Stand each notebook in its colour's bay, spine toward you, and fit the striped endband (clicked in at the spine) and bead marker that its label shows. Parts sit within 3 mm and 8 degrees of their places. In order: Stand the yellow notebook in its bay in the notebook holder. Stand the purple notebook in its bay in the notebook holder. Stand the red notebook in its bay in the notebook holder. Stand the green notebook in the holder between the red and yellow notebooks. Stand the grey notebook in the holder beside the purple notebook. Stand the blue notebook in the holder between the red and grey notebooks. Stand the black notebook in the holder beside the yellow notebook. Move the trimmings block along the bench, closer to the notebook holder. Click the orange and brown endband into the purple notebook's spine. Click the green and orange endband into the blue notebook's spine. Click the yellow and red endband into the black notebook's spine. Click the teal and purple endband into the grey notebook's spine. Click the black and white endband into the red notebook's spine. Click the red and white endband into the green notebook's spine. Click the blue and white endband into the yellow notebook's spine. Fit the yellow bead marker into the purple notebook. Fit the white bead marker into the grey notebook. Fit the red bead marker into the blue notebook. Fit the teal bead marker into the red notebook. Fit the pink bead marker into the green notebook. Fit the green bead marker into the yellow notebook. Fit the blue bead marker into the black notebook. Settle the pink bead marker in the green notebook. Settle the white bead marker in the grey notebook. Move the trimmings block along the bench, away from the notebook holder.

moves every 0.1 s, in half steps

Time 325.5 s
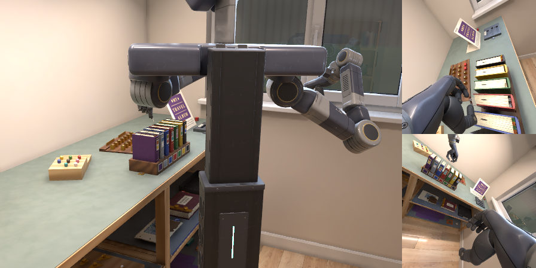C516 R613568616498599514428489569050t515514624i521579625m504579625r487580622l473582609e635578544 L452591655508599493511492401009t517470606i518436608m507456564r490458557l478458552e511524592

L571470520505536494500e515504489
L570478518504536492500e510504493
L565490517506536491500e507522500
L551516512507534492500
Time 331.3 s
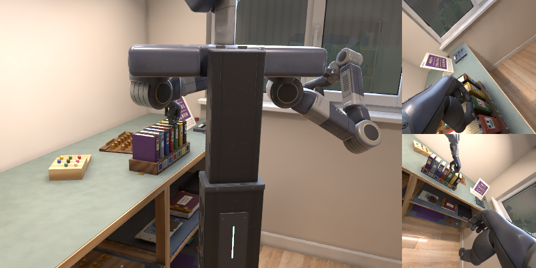C516 R613568616498599514428489569050t515514624i521579625m504579625r487580622l473582609e636578544 L475600660500600500463500407000t518463607i519448609m507457574r490460566l478461560e519536588

Lt500496499
Lt500496500
L498502497t500496500
L498508497t500500499
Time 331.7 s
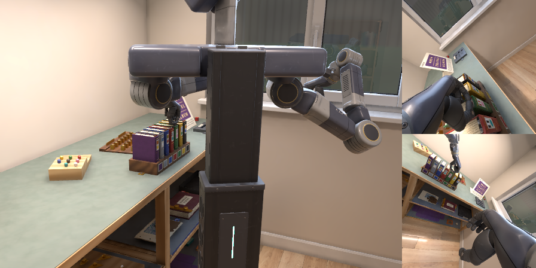C516 R613568616498599514428489569050t515514624i521579625m504579625r487580622l473582609e636578544 L475601660500600500463500407000t517460607i519448608m507457574r490460566l478461560e519536588

L498514497t500498498i500503498m500500498r500500498l501500498
L498518497t501492495i502509495m500500497r500500497
L498518497t502486492i503514492m500500497l501500497
Lt503483490i504515490m500500497r500500497l501500497
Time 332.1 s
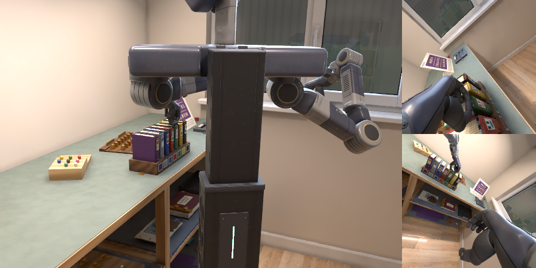C516 R613568616498599514428489569050t515514624i521579625m504579625r487580622l473582609e636578544 L476601661501600501463501407000t518460605i520450606m507457571r490460563l479461557e518537588

Li503515490m500500497r500500497
Lm500500497l501499498
Lm500500497r500500497l500500498
L492510493498496501500t502486492i502512492r500500498
L487496492498488501500t501496498i500501498m500500502r500500502l501500501e507488492
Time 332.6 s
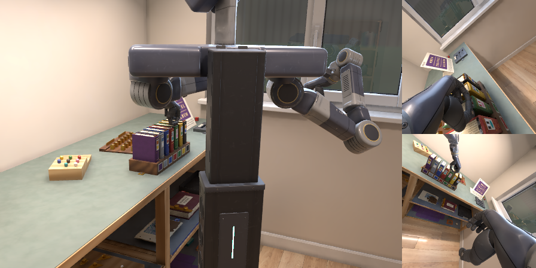C516 R613568616498599514428489569050t515514624i521579625m504579625r487580622l473582609e636578544 L475601661501600501464501407000t518459605i520450606m507457567r490460560l479461554e518537588

L467490489498478501500t500509501i498488501m499500506r500501503l501501503
L445490486498470501500t500514501i498484501m499500506r500499505l500500505
L431494481500464500500t500513502i498485502m500500502
L429498480500464500500t500508502m500500502r500499503e488498511
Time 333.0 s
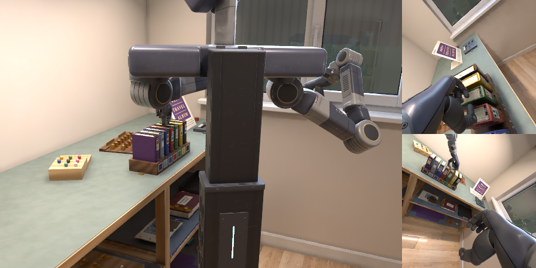C516 R613568616498599514428489569050t515514624i521579625m504579625r487580622l473582609e636578544 L465600658500600500485500401010t518471606i518435607m506457573r490460564l479461558e518536588

L428498483500464500500t499503500r500500502l500500501e485496513
L428500483500462500500e485500513
L428500483501462502500
L428498483501464502500
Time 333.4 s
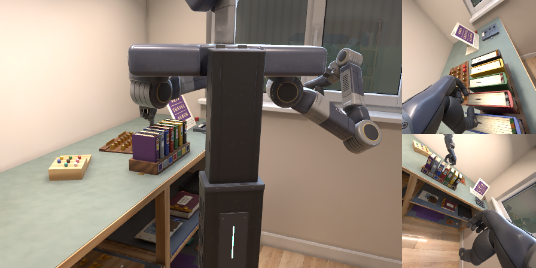C516 R613568616498599514428489569050t515514624i521579625m504579625r487580622l473582609e635578544 L450600655500600500513500401014t517474606i517432608m506457574r490460566l479461559e515536591

L428500483500464500500
L428500483500462500500e482502516
L428498483498462501500e477496517
L427500481500464500500e476500518
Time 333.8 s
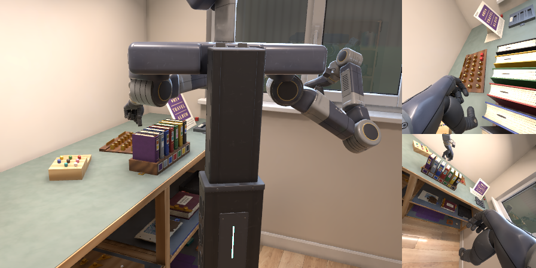C516 R613568616498599514428489569050t515514624i521579625m504579625r487580622l473582609e635578544 L434600652500600500540500409014t517474606i517432608m506457574r490460566l479461559e510536595

L427500482500464500500e476510518
L427498484501462502500e471508518
L425500483501462502500e471508518
Re497498500 L427500481500464500500e467508519
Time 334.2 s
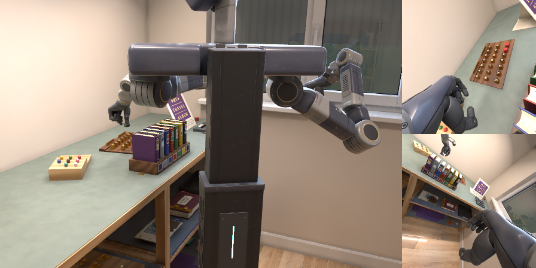C516 R613568616498599514428489569050t515514624i521579625m504579625r487580622l473582609e635578544 L418600648500600501565500424014t517474606i517432608m506457574r490460566l479461559e504538599

Re500500503 L428498483500464500500e464508519
L430500482500464500500e463514520
L431500484500464500500e461516518
L431504484498462501500e460518517
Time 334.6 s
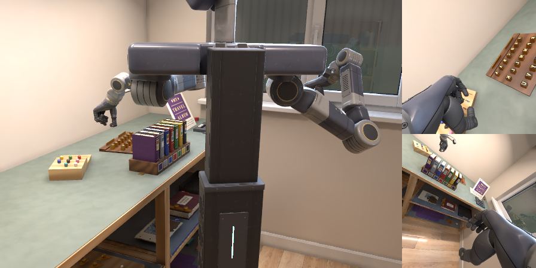C516 R613568616498599514428489569050t515514624i521579625m504579625r487580622l473582609e635578544 L403600645501600500583500444014t517474606i517432608m506457574r490460566l479461559e495540603

L431508484498462501500
L434512484501462502500
L438522483501462502500
L442532485500464500500
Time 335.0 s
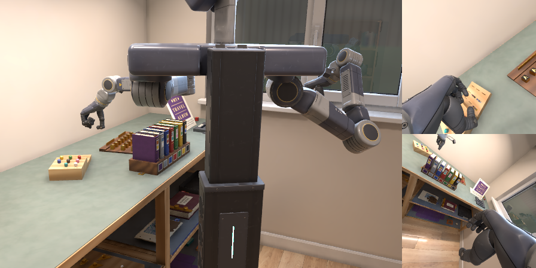C516 R613568616498599514428489569050t515514624i521579625m504579625r487580622l473582609e635578544 L389603642500600500595500470014t517474606i517432608m506457574r490460566l479461559e486546606

L446546487502464499500e450540507
L453560490503462500500e452546503
L463574490501464502500e458558496
L474588492500468500500e463562490
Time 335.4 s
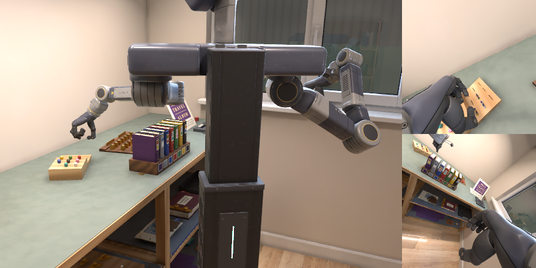C516 R613568616498599514428489569050t515514624i521579625m504579625r487580622l473582609e635578544 L379616640500600500600500497014t517474606i517432608m506457574r490460566l479461559e476557606

L484584495500474500500e466556488
L493566498501482502500e477542489
L499542498501488502500
hold
